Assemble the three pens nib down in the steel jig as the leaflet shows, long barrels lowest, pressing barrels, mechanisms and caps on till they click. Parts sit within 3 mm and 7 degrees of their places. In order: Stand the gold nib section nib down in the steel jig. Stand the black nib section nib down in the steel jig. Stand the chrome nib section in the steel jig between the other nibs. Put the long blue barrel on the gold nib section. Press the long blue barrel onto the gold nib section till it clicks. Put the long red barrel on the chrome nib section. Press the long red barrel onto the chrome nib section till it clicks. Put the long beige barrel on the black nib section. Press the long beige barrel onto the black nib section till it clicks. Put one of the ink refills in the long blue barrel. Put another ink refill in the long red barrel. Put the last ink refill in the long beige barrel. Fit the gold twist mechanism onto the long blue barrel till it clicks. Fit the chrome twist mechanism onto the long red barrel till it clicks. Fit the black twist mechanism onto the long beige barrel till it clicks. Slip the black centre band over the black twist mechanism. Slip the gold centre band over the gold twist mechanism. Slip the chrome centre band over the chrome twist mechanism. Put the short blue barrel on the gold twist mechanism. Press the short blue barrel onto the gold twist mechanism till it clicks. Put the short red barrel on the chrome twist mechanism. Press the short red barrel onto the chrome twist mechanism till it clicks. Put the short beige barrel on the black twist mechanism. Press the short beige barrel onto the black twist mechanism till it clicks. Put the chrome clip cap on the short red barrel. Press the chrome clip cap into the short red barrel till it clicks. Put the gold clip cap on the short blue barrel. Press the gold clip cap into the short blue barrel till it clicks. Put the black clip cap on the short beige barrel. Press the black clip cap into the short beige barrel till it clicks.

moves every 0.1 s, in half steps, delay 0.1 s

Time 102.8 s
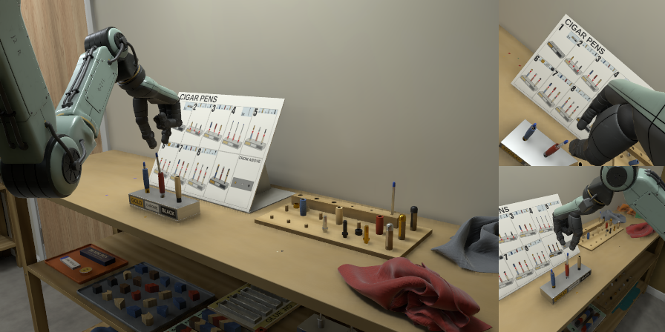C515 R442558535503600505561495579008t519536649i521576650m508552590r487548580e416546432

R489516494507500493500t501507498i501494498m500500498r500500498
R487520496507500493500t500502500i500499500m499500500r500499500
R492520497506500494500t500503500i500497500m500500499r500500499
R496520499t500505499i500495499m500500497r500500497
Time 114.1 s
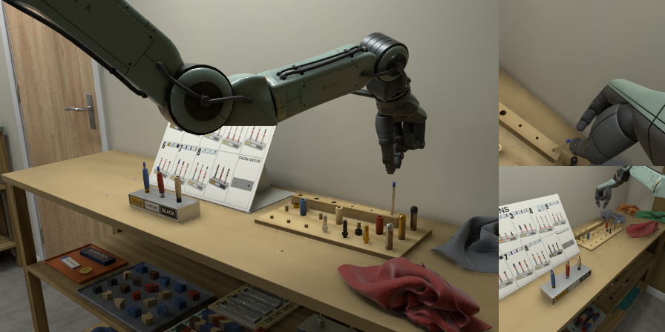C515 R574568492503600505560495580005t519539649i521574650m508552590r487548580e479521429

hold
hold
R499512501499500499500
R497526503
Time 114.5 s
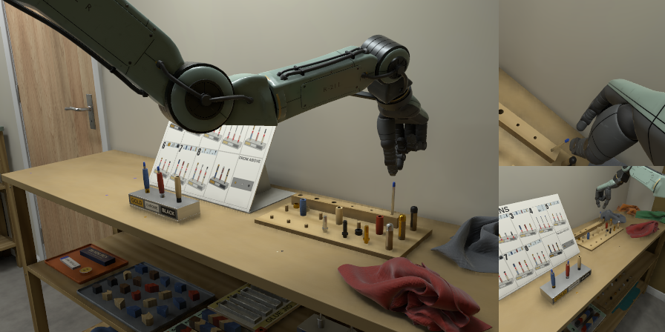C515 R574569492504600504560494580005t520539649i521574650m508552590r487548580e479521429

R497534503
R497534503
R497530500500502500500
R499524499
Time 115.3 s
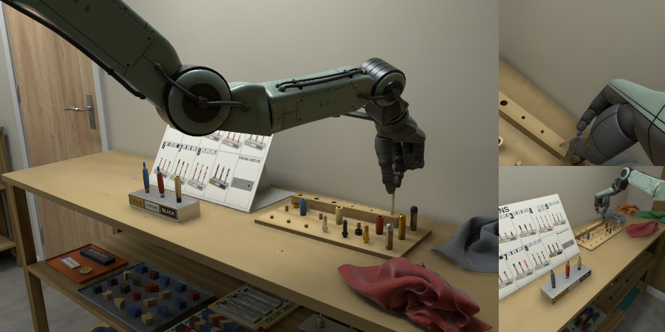C515 R573578492504600504561495579005t520539649i521574650m508552590r487548580e478522429

Rt500502500i500498500
Rt500505500i501495500
R501500499t500505500i501494500
Rt500505500i501494500
Rt500505500i501494500
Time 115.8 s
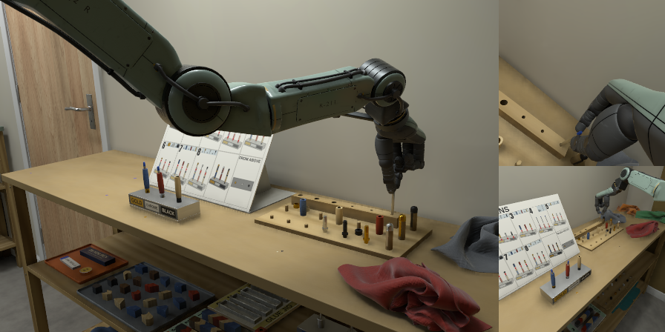C515 R573578492504600504561495579000t520544649i522567651m508552590r487548580e478522429

R500498500t500505500i501494500
Rt500502499i500497499
Rt501506497i501494497m500500498r500500498
R500498500t501507497i501493497m500499496r500500496
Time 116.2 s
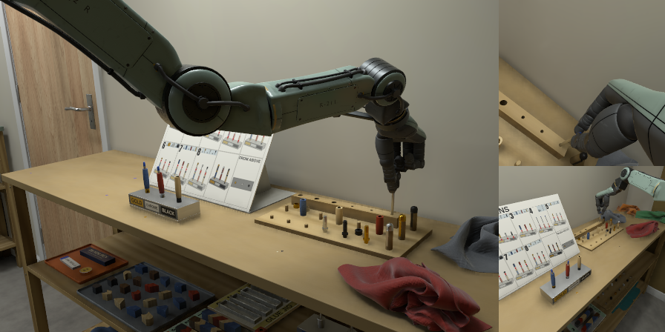C515 R573578492504600504561495579000t519544649i522565651m508552589r487548579e478522429

R500486500t501511497i501493497
R500470500i501492498m500500496r500500496
R494460503t501509498m500500496r500500497
R487458510m500500496r500500497
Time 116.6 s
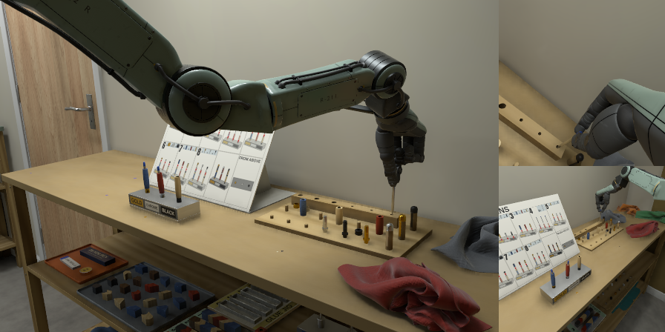C515 R573572493504600504561494579000t519546649i522566651m508552584r487548574e478522429

R462470527i502490497m500500496r500501497
R436486547499502501500
R421498556m500500497r500501497
R415498559500502500500
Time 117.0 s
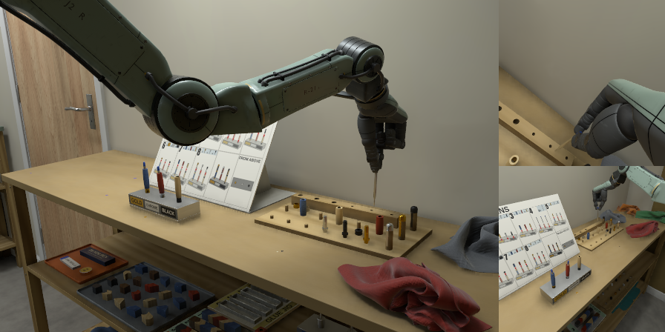C515 R561568501504600504562495578000t519546649i523565651m508552580r487549571e470528432

R415500559500502500500i501491497m500501498r500501498
R415502559500502500500
R415500559500502503500
R416502558500502503500t502508498m500501499r500501499
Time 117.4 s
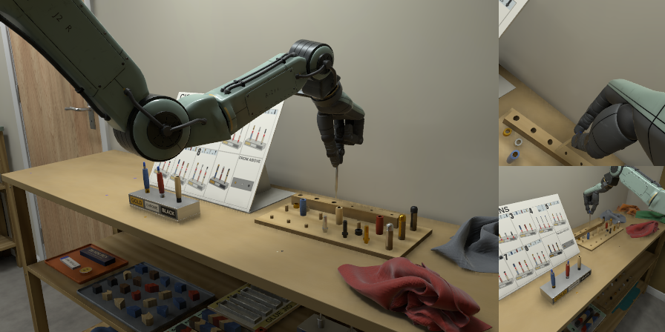C515 R542568514504600504563495577000t519546649i522565651m508553578r487550569e458534436

R422502555500502500500
R431504549500502500500
R452510534
R473516518
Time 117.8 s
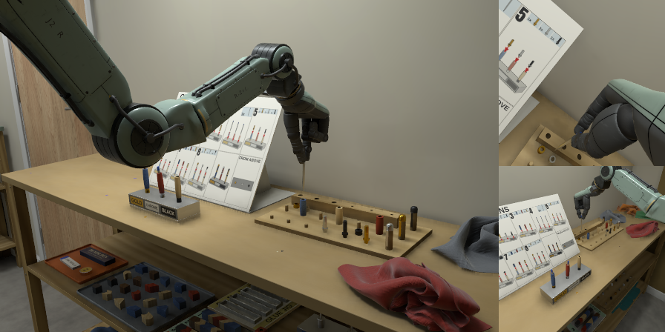C515 R527569525504600503565495576000t519546649i522565651m508553577r487551568e450536438

R489510508
hold
hold
R499510501
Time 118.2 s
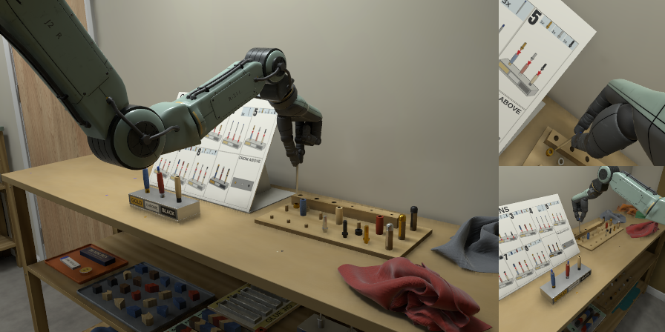C515 R525570526504600504564495576000t519546649i522565651m508553577r487551568e449537439

R499520504
R499522504
R499518501
R499520499
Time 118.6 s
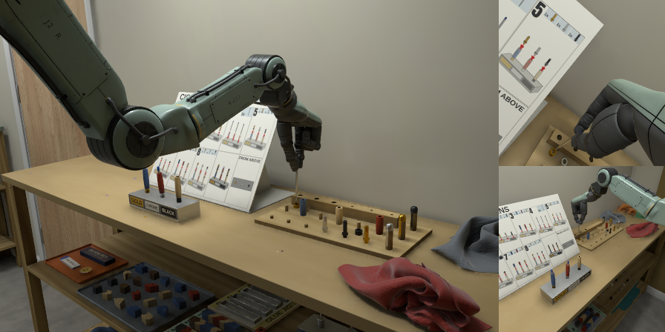C515 R525575527504600503564495576000t519546649i522565651m508553577r487551568e449537438

R500518497
R496508490
R492502480
R490500476t503509497
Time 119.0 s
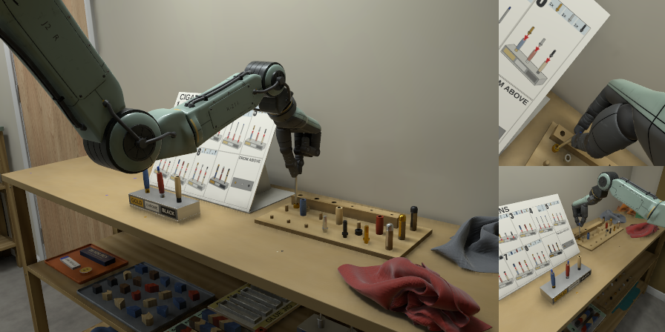C515 R524577524504600504564495576000t519546649i522565651m508553577r487551568e447538436

R490500473
R489500472
R489500472
R485500473
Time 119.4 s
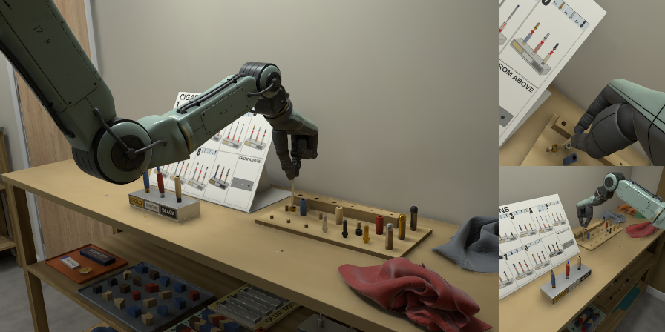C515 R522577518504600504564495576000t520546649i522565651m508553577r487551568e444541432

R482500476
R480500477
R480500477
R480500477
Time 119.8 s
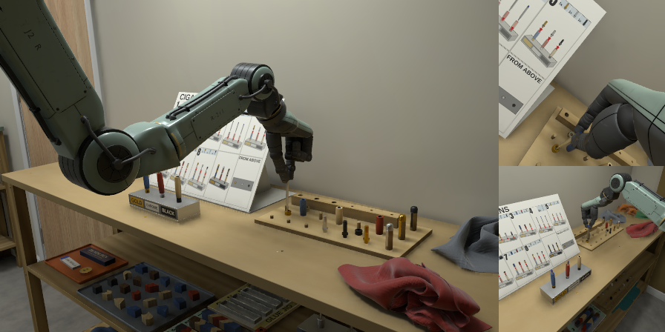C515 R517577513504600504564495576000t520546649i522565651m508553577r487551568e440544427

R480500477
R480500477
R480500477
R483502480
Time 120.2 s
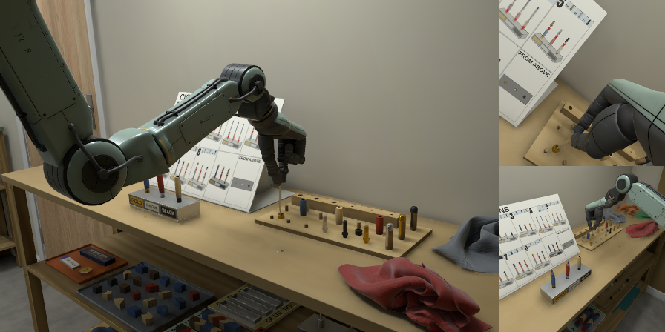C515 R513577508504600504564495576000t520546649i522565651m508553577r487551568e435546423

R487498484
R494486492
R500474497
R500470500
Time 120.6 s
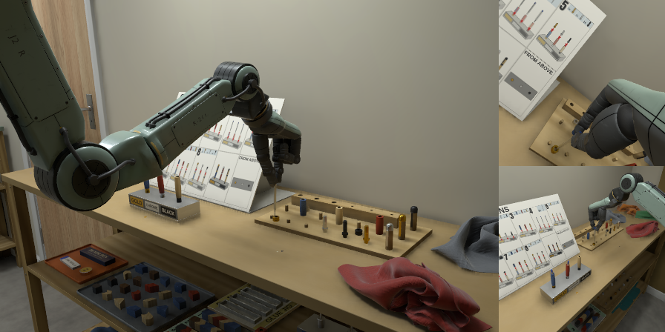C515 R511574506504600504564495576000t520546649i522565651m508553577r487551568e434547422

R500474500
R500484500
R500494500
hold
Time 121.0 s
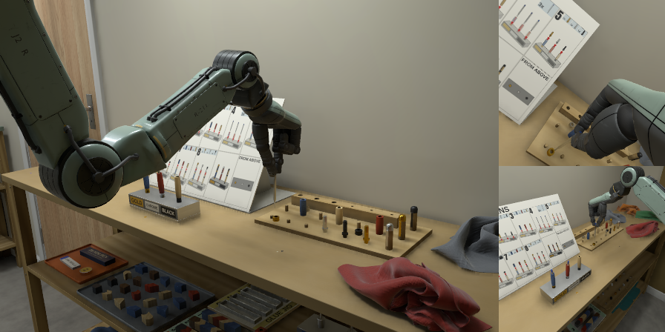C515 R511570506504600504564495576000t520546649i522565651m508553577r487551568e435546423

hold
R483494506
R465488513
R441478520
R422470527500498500500
